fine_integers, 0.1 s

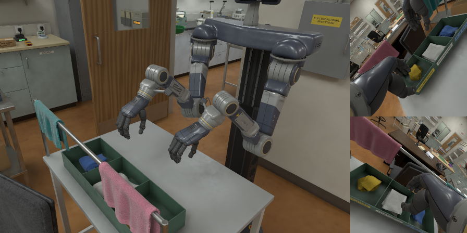R 600 -72 286, 9 6 -99, 100 0 9, 44, tips 15 17 124, 21 76 126, 4 77 125, -12 77 121, -27 79 110. L 520 109 248, 9 -5 -100, -90 42 -10, 45, tips 15 -17 124, 21 -77 125, 4 -77 125, -13 -77 122, -27 -79 109. Base. Camera 1069 623 794, -62 -63 -46, -73 68 4
60004,-7197,28583,22023,21981,1622,4441,1485,1704,12398,2114,7638,12553,369,7651,12509,-1216,7691,12112,-2717,7917,10967,52046,10898,24795,-16657,26049,-1339,4452,1466,-1727,12402,2088,-7675,12541,385,-7683,12529,-1301,-7663,12150,-2738,-7883,10928,0,0,0

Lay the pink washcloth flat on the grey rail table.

60395,-6523,29709,21926,22073,1927,4486,1502,1747,12400,2111,7662,12552,375,7630,12501,-1213,7717,12112,-2729,7856,10965,53076,11985,26243,-17094,25803,-1611,4498,1487,-1767,12404,2084,-7700,12541,387,-7703,12526,-1298,-7689,12151,-2743,-7917,10927,-5,3,0
